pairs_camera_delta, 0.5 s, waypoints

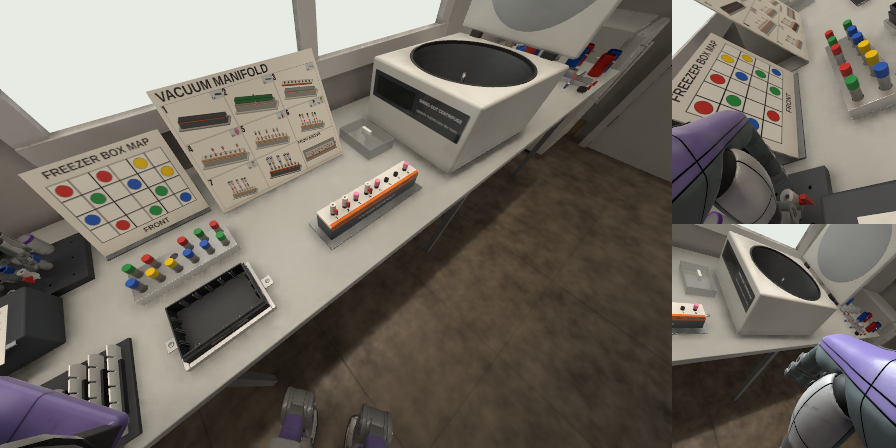R 397 -9 167, 0 58 81, 21 -79 57, 96, tips 15 -12 123, 21 106 124, 4 106 125, -13 107 122. L -601 89 430, 0 58 81, -54 68 -49, 4, tips 15 -32 124, 16 -57 126, 6 -44 71, -10 -40 63. Base. Head 12 54. Camera 1244, 0 -58 -81

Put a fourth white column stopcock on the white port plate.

R: position x=+0 y=+0 z=+0 thumb thumb_x=+0 thumb_y=+0 thumb_z=+0 index index_x=+0 index_y=+0 index_z=+0 ring ring_x=+0 ring_y=+0 ring_z=+0 | L: position x=+126 y=-56 z=+0 rotation rx=-0.1 ry=+0.1 rz=+0.1 grip=-4 thumb thumb_x=+0 thumb_y=-3 thumb_z=+0 index index_x=+0 index_y=+3 index_z=-1 middle middle_x=+0 middle_y=+0 middle_z=+0 ring ring_x=+0 ring_y=+0 ring_z=+0 | base forward=+0 left=+0 turn_left=+0.0 | head pan=+0.2 tilt=-0.1
